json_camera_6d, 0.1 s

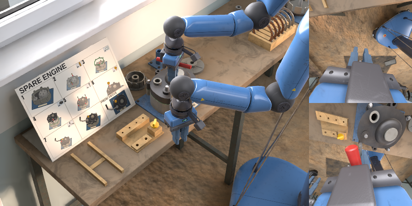R 68 -94 1810, 0 72 69, 37 -65 67, 10. L 83 115 1628, 0 72 69, 88 -33 33, 19. Base. Camera 1402, 0 -72 -70
{"right": {"position": [0.068, -0.094, 1.810], "rotation": [-0.930, -0.253, 0.267, 0.368, -0.646, 0.669], "gripper": 0.010}, "left": {"position": [0.083, 0.115, 1.628], "rotation": [-0.467, -0.612, 0.638, 0.884, -0.327, 0.334], "gripper": 0.019}, "base": [0.000, 0.000, 0.000]}

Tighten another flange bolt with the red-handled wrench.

{"right": {"position": [0.067, -0.094, 1.809], "rotation": [-0.993, 0.083, -0.080, -0.115, -0.689, 0.716], "gripper": 0.000}, "left": {"position": [0.083, 0.115, 1.628], "rotation": [-0.467, -0.612, 0.638, 0.884, -0.326, 0.334], "gripper": 0.019}, "base": [0.000, 0.000, 0.000]}
